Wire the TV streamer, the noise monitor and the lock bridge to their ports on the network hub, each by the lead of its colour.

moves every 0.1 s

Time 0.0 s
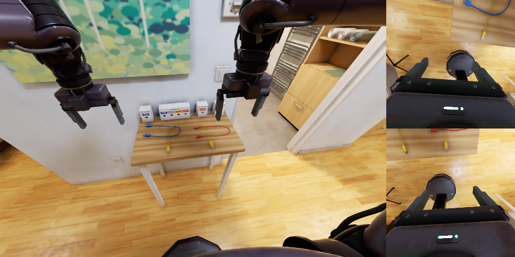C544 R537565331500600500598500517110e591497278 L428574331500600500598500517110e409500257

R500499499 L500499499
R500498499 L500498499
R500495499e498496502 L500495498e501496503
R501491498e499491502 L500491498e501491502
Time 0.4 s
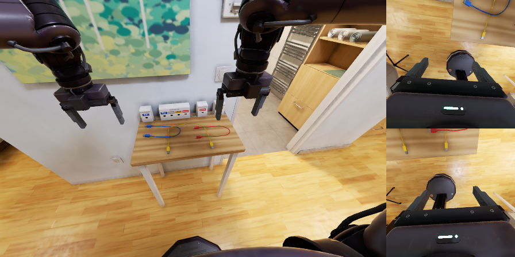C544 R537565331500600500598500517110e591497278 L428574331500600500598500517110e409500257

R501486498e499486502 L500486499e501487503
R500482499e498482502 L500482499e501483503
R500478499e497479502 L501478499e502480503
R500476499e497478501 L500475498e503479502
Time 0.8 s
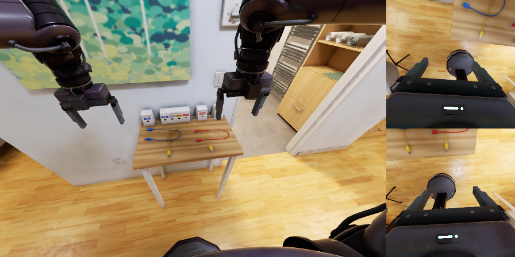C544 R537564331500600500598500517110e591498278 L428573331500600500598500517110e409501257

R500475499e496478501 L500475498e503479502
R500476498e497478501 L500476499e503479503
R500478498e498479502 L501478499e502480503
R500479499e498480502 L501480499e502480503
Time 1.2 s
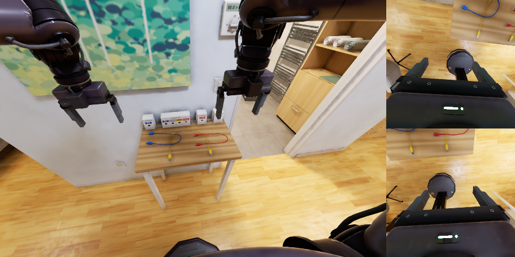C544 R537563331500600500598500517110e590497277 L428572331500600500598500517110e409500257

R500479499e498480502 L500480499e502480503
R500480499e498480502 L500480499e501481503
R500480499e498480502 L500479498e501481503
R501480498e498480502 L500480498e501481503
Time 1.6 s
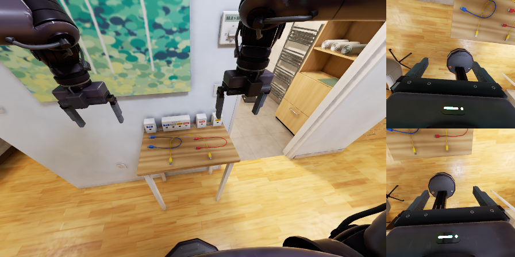C544 R537563331500600500598500517110e590497277 L428572331500600500598500517110e409500257

R500479498e498480502 L500479499e502480503
R500480499e498480502 L501480499e502480503
R500479499e498480502 L501479499e502480503
R500480499e498480502 L500480498e501481503
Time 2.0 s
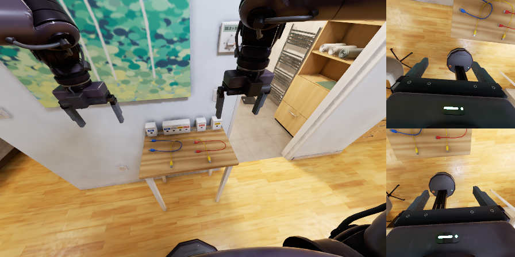C544 R537563331500600500598500517110e590497277 L428572331500600500598500517110e409500257

R500480498e498480502 L500479498e501481503
R501479498e498480502 L500479498e502480503
R500479499e498480502 L500480499e502480503
R500479499e498480502 L500479499e502480503
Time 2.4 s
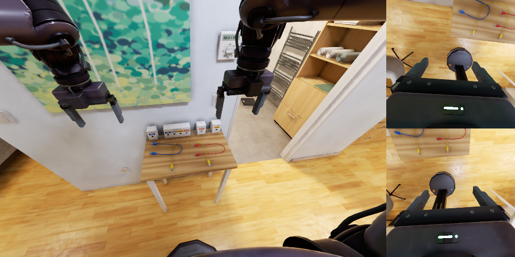C544 R537563331500600500598500517110e590497277 L428572331500600500598500517110e409500257

R500480498e498480502 L500479499e502481503
R500480498e498480502 L501480498e501481503
R500479499e498480502 L501480498e502480503
R501480499e498480503 L500480499e502480503
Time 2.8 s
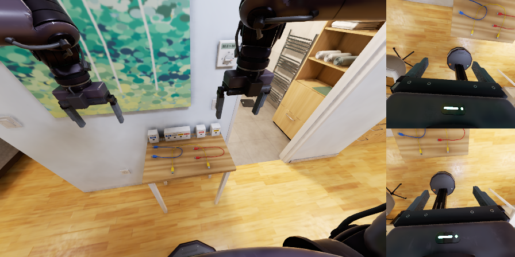C544 R537563331500600500598500517110e590497277 L428572331500600500598500517110e409500257

R501480498e498480503 L500480499e501481503
R500480498e498480502 L500480498e501481503
R500482499e498481503 L500481498e501481503
R500486499e500483504 L500485498e499483504
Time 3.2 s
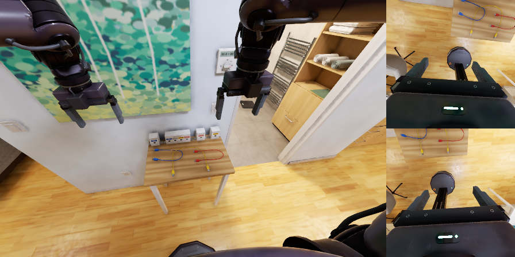C544 R537564331500600500598500517110e590497277 L428573331500600500598500517110e409501257

R500490498e500488504 L500491499e500489504
L500495499
R501498499
hold
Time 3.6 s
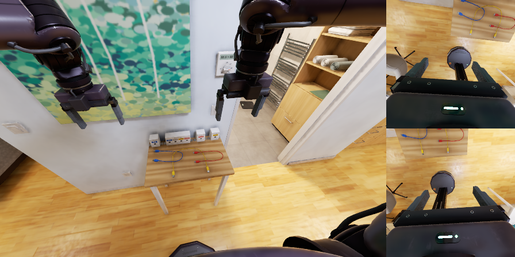C544 R537565331500600500598500517110e591497278 L428574331500600500598500517110e409500257

hold
hold
B503501502
B509505507
B518510513
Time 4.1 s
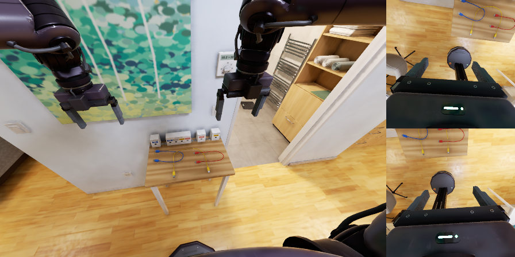C544 R537565331500600500598500517110e590497279 L427573331500600500598500517110e408500258

B526515520
B533520525
L495502502 B538523529
B542524531
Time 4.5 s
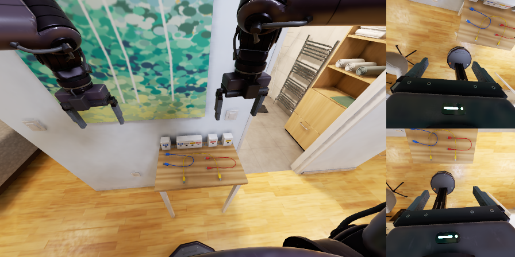C544 R536565332500600500598500517110e589497278 L427574332500600500598500517110e408500258

B543525533
B542525532
B538523530
B534521527
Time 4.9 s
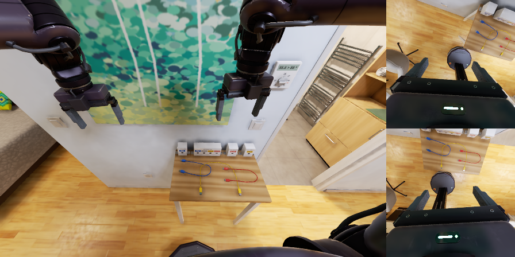C544 R537565330500600500598500517110e592497276 L428574331500600500598500517110e409500256

B529517523
B523513517
B514508511
B506503504
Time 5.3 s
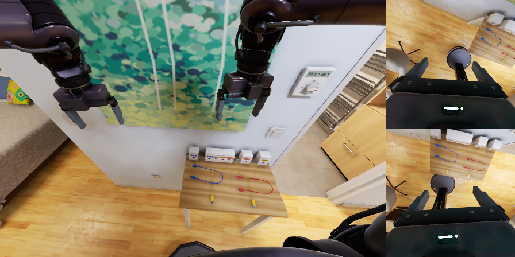C544 R538565330501600500598499517110e593497276 L428574330501600500598499517110e410500255

hold
hold
hold
hold
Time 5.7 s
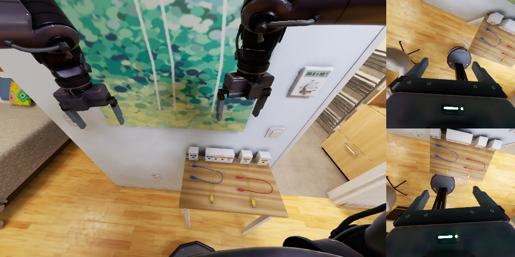C544 R537565331500600500598500517110e590497278 L428573331500600500599500517110e407500257

hold
hold
hold
hold
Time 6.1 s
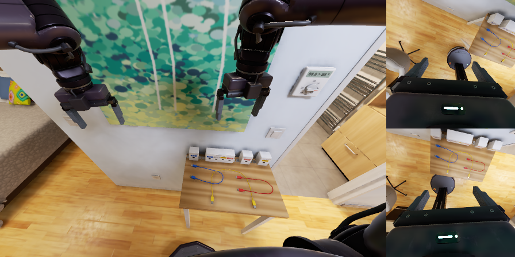C544 R537565331500600500598500517110e591497277 L428574331500600500598500517110e409500257

hold
hold
R501500500
R503501503501501501500
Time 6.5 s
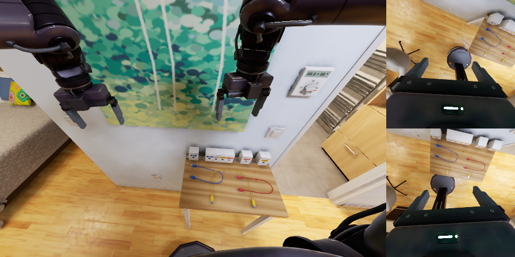C544 R537565331500600500598500517110e591497278 L428574331500600500598500517110e408500257

R507502504502501501500
R511503505502501502500 L500500499
R514504506503502504500e513505495
R518506507504503505500e517507492
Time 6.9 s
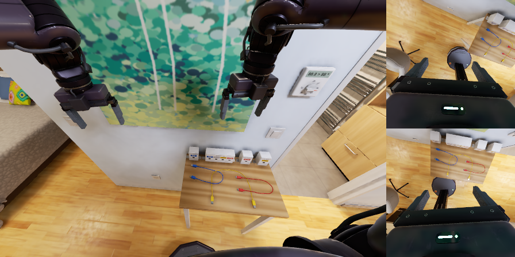C544 R542567334497600503599503515110e596499275 L428574331500600500598500517110e409500257

R520508508505503505500e520510492
R520510510506503506500e522514492
R518513510506504508500e524517491
R517516510506504509500e526520490
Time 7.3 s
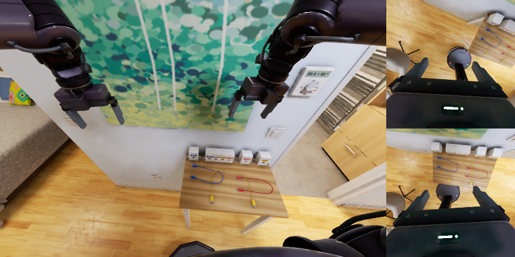C544 R550571339487598511599512511110e607505271 L428574331500600500598500517110e408500257

R514518509506504510500e527524489
R510520507507504512500e527529489
R504521506507504514500e527533489
R496522504507504515500e525536490
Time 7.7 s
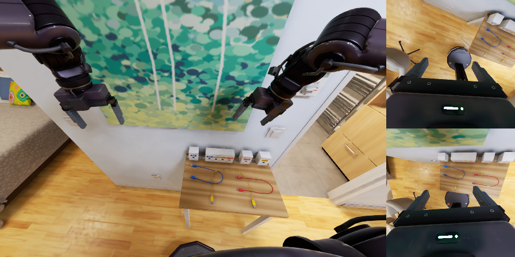C544 R554580343470593522595529507110e619518265 L428574331500600500598500517110e408500257

R488522503507504517500e523540490
R479520502507503519500e520544492
R470516500507503520500e515546495
R462511498506503521500e513550497
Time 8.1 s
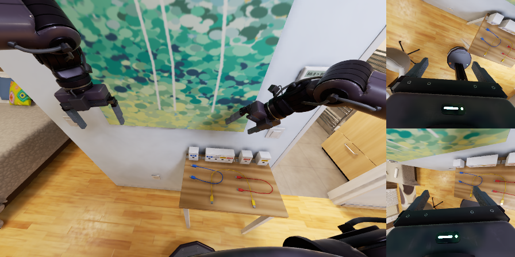C544 R546590344447578533584554506110e628538261 L428574331500600500598500517110e408500257

R458507498506503522500e507551500
R459504501507503521500e503551502
R466506507508504517500e498551504
R477518515509506511500e493551506
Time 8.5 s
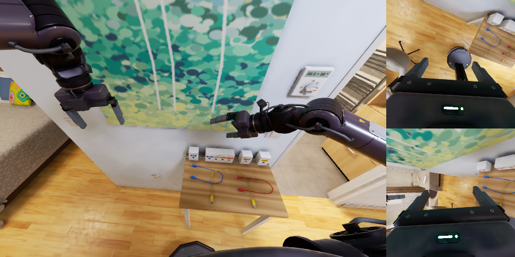C544 R528593346428555543564576509110e630561262 L428574331500600500598500517110e408500257

R492537525510507502500e489551507
R507558530509507491500e485548509
R516574526507505482500
R520580516504502477500
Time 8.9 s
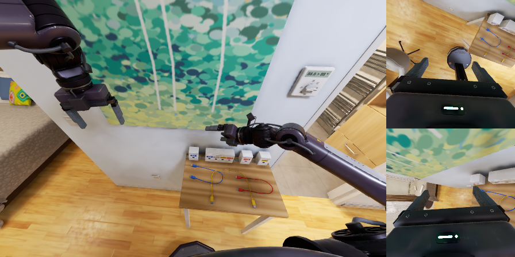C544 R529616358438555556572569513110e625581265 L428574331500600500598500517110e408500257

R522581506502499475500
R521578498500496474500
R519572491498493475500
R517564487497492476500e485522505
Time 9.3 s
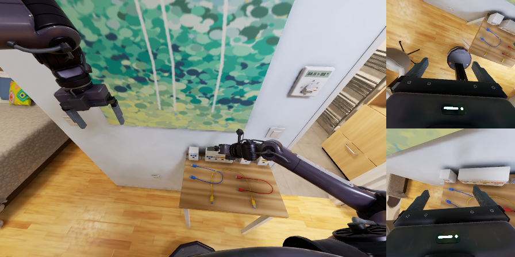C544 R537651359459574553591538518110e619591267 L428574331500600500598500517110e408500257

R515557484496491478500e485520504
R512550482496491481500e487516504
R510541483496491484500e489512504
R508533484497492486500e490511504
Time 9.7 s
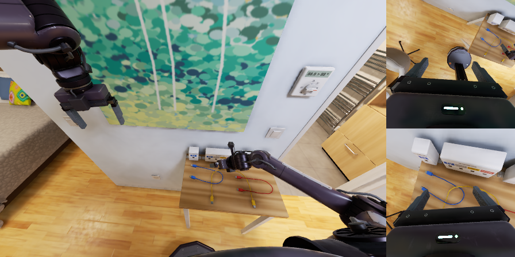C544 R543674352475587544595511530110e614598268 L428574331500600500598500517110e408500257

R506525487497493489500
R505518490498495492500
R503510493499496495500
R501505495
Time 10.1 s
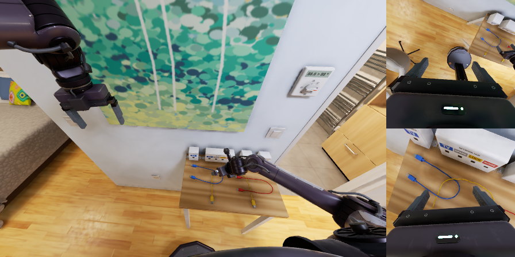C544 R545682348483590539592500539110e612600269 L428574331500600500598500517110e408500257

hold
R500499499
hold
hold
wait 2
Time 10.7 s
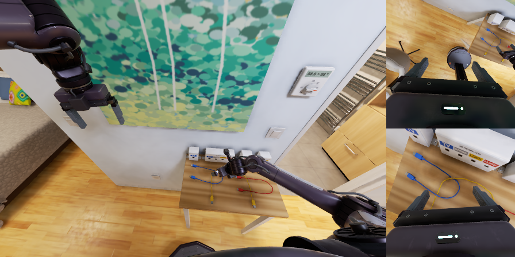C544 R545683348483591539592500539110e612600269 L428574331500600500598500517110e408500257

R499498498
hold
hold
hold
R493500503500494500460
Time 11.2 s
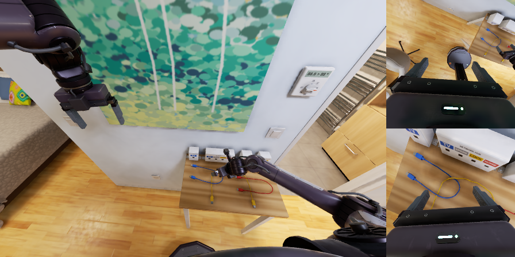C544 R545682347483590539592500539110e612600269 L428574331500600500598500517110e408500257

R486501507500487500460
R477502512500480500460
R470503516500473500500
R466503518500469500460
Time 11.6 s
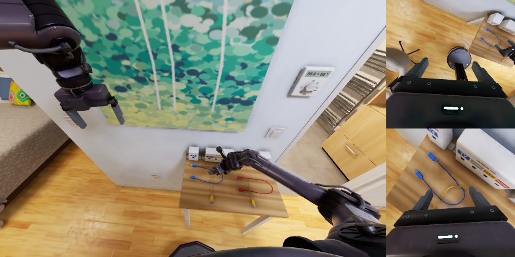C544 R536684353473591532577500564085e606603276 L428574331500600500598500517110e408500257

R464503519500468500460
R464504519500469499460
R465505518500470499460
R468509516500475500460
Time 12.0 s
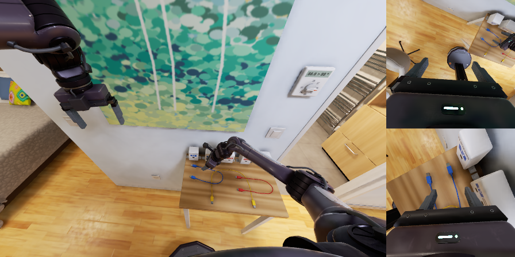C544 R520686361461591516538500592063e589603291 L428574331500600500598500517110e408500257

R473513513500482500465
R480515509500490500500
R487514507501496500500
R493511504
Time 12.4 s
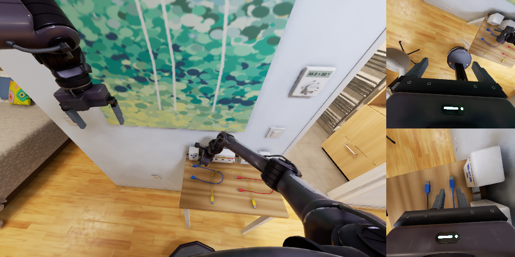C544 R511693366459591508521501598028e574602300 L428574331500600500598500517110e409500256

R496507501500500500500
R498503499
R499501499
hold
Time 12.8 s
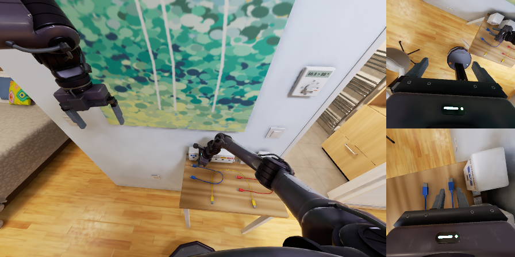C544 R509695367459591508520501598028e570601301 L428574331500600500598500517110e409500257

hold
hold
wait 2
R502498498
hold
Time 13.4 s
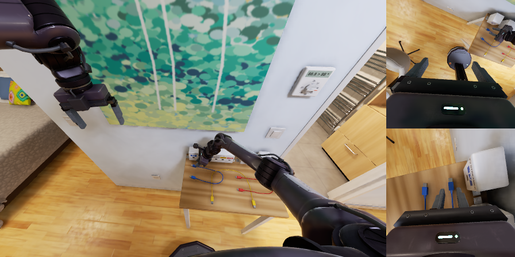C544 R510695367459591508520501598028e570601301 L428574331500600500598500517110e409500257

R501499498
hold
hold
R500502497507500498497
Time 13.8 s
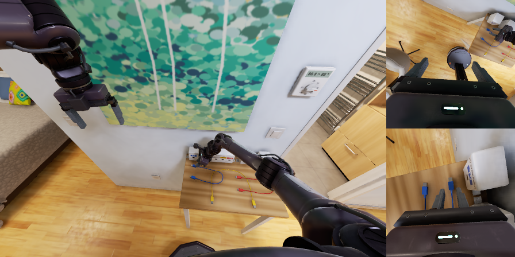C544 R510695368459591509521499598028e570602301 L428574331500600500598500517110e409500257

R500506496513500497500
R499512497515500497500
R496516500514500498500
R494515501509500499500
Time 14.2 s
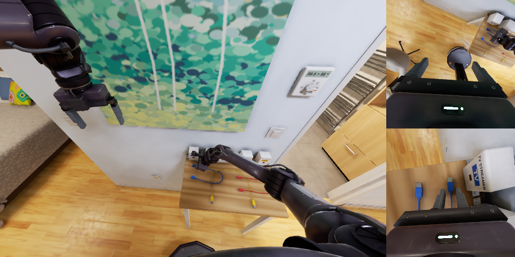C544 R508701367463589527520479596025e577607294 L428574331500600500598500517110e408500257

R495511502
R498505501
R499501500
hold
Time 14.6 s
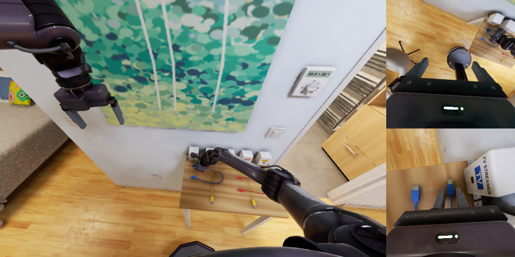C544 R507704368463588529520477595025e575608293 L428574331500600500598500517110e409500257

R501498498500500500475
hold
hold
hold
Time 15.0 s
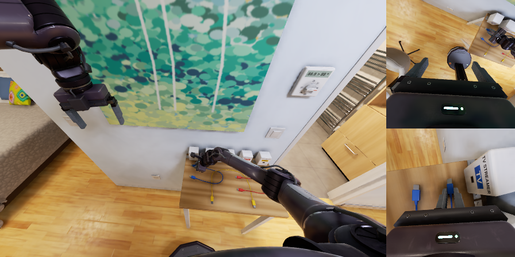C544 R508703368463588529520477595015e575608294 L428574331500600500598500517110e409500257

hold
hold
R500490499
R501478499500502500500
R505467497499508500500
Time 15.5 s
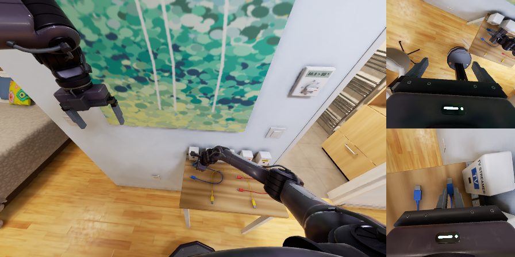C544 R508699368463588529521477595015e578607293 L428574331500600500598500517110e409500257

R509463494498515501500
R514473492497525502500
R518488491495532502500
R519497490495535503500e506508486
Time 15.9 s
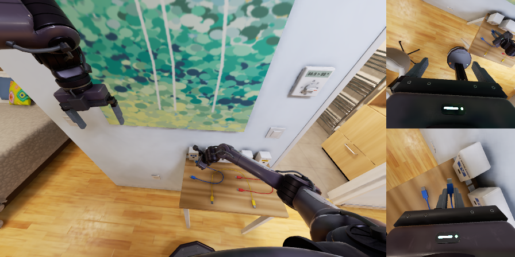C544 R513688365473589536553483583015e586608288 L428574331500600500598500517110e408500257

R519499491496535504500
R519500491496535504500
R519500490497536505500
R519500489498536505500
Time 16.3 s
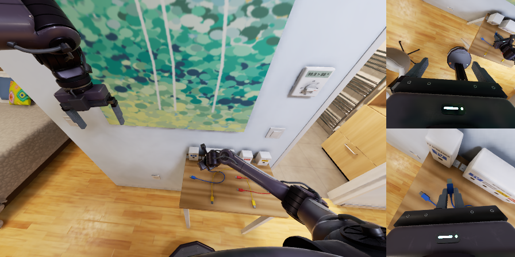C544 R522688361488590541590492544015e589613280 L428574331500600500598500517110e409500257

R519501490499535505500
R518504496499532505500
R516508502500527504500
R510513510500516502500
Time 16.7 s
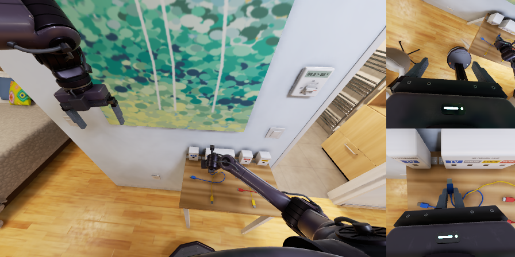C544 R529690360502591542600499497015e587618274 L428574331500600500598500517110e408500257

R505515515
R501511514
R501506509501500500500e494497511
R500501504
